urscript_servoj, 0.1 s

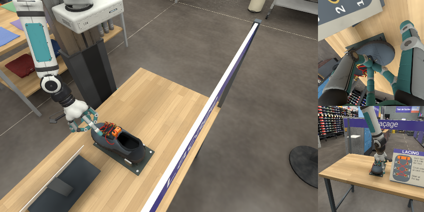R joints 48 52 102 66 24 143, 520 -369 140, 44 6 -89, -29 95 -8, 2, tips 0 -7 133, 98 -32 140, 6 8 133, -7 8 132, -97 -31 141. Torso joints 859. Base. Camera 1028 -482 849, -39 46 -80, 76 65 0
servoj([0.8332, 0.9101, 1.7737, 1.1485, 0.4128, 2.5036])
rq_move(251)
set_thumb([0.000, -0.007, 0.133])
set_index([0.098, -0.032, 0.140])
set_middle([0.006, 0.008, 0.133])
set_ring([-0.007, 0.008, 0.132])
set_little([-0.097, -0.031, 0.141])
set_torso([0.859])
set_base([0.000, 0.000, 0.0000])

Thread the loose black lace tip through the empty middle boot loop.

servoj([0.8597, 0.8939, 1.7959, 1.1335, 0.4172, 2.4821])
rq_move(255)
set_thumb([0.000, -0.004, 0.130])
set_index([0.097, -0.032, 0.140])
set_middle([0.002, 0.003, 0.130])
set_ring([-0.004, 0.006, 0.130])
set_little([-0.096, -0.031, 0.141])
set_base([0.000, 0.000, -0.0002])
